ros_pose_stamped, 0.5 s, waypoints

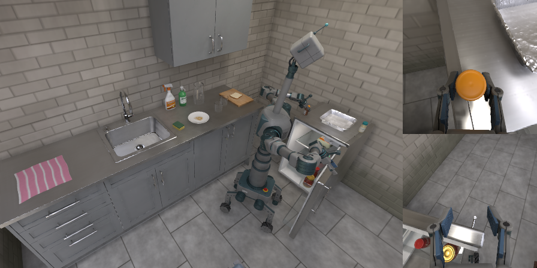R 494 -141 232, 76 2 -65, 3 -100 1, 62. L 220 690 178, 45 53 -72, 77 -64 1, 42. Base. Camera 184 -1456 1331, -38 69 -62, 88 48 0
right_pose: {position: {x: 0.4935, y: -0.1414, z: 0.2325}, orientation: {x: -0.909, y: -0.017, z: -0.415, w: 0.004}}
right_gripper: {position: 0.0619}
left_pose: {position: {x: 0.2200, y: 0.6897, z: 0.1782}, orientation: {x: -0.838, y: -0.395, z: -0.343, w: 0.155}}
left_gripper: {position: 0.0415}
base: {forward: 0.0000, left: 0.0000, turn_left: 0.000}

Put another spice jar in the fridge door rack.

right_pose: {position: {x: 0.4939, y: -0.1417, z: 0.2320}, orientation: {x: -0.909, y: -0.017, z: -0.416, w: 0.004}}
left_pose: {position: {x: 0.2712, y: 0.6356, z: 0.2263}, orientation: {x: -0.868, y: -0.323, z: -0.356, w: 0.126}}
left_gripper: {position: 0.0321}
base: {forward: 0.0000, left: 0.0002, turn_left: 0.000}
